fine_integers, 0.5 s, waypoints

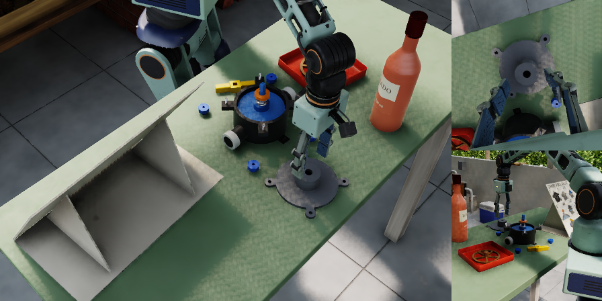R 493 -467 87, 0 -1 -100, -40 -92 0, 71. Camera 590 -1219 992, -23 60 -77, 93 36 0
49253,-46714,8708,30702,-6413,53,7072

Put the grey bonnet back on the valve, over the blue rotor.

49193,-46651,3927,30687,-6412,86,7071
